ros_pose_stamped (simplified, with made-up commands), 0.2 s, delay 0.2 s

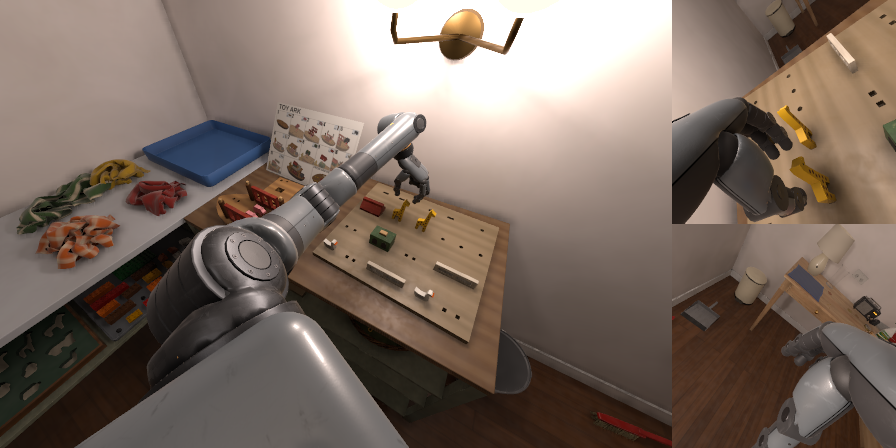R 421 -437 340, 0 0 -100, 36 -93 0, 96, tips 17 -13 122, 29 106 123, 6 107 125, -18 107 121. L 657 386 133, -3 9 -100, -47 88 10, 44, tips 17 -16 123, 26 -77 125, 6 -77 125, -13 -40 67. Base. Head 52 46. Camera 100 63 614, 43 55 -72, 78 -62 0
right_pose: {position: {x: 0.4211, y: -0.4375, z: 0.3404}, orientation: {x: -0.983, y: -0.185, z: 0.000, w: 0.002}}
right_gripper: {position: 0.0960}
right_thumb: {thumb_x: 0.0169, thumb_y: -0.0126, thumb_z: 0.1220}
right_index: {index_x: 0.0291, index_y: 0.1060, index_z: 0.1235}
right_middle: {middle_x: 0.0056, middle_y: 0.1069, middle_z: 0.1246}
right_ring: {ring_x: -0.0180, ring_y: 0.1068, ring_z: 0.1211}
left_pose: {position: {x: 0.6574, y: 0.3865, z: 0.1330}, orientation: {x: 0.243, y: -0.969, z: -0.049, w: 0.003}}
left_gripper: {position: 0.0441}
left_thumb: {thumb_x: 0.0169, thumb_y: -0.0165, thumb_z: 0.1234}
left_index: {index_x: 0.0263, index_y: -0.0768, index_z: 0.1248}
left_middle: {middle_x: 0.0056, middle_y: -0.0773, middle_z: 0.1246}
left_ring: {ring_x: -0.0131, ring_y: -0.0403, ring_z: 0.0665}
base: {forward: 0.0000, left: 0.0000, turn_left: 0.000}
head: {pan: 0.899, tilt: 0.799}

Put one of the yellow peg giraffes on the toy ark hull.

right_pose: {position: {x: 0.4212, y: -0.4371, z: 0.3405}, orientation: {x: -0.983, y: -0.185, z: 0.000, w: 0.001}}
right_thumb: {thumb_x: 0.0168, thumb_y: -0.0126, thumb_z: 0.1220}
left_pose: {position: {x: 0.6576, y: 0.3864, z: 0.0907}, orientation: {x: 0.239, y: -0.970, z: -0.051, w: 0.001}}
left_gripper: {position: 0.0356}
left_thumb: {thumb_x: 0.0169, thumb_y: -0.0215, thumb_z: 0.1234}
left_index: {index_x: 0.0263, index_y: -0.0718, index_z: 0.1248}
left_middle: {middle_x: 0.0056, middle_y: -0.0723, middle_z: 0.1246}
left_ring: {ring_x: -0.0133, ring_y: -0.0407, ring_z: 0.0661}
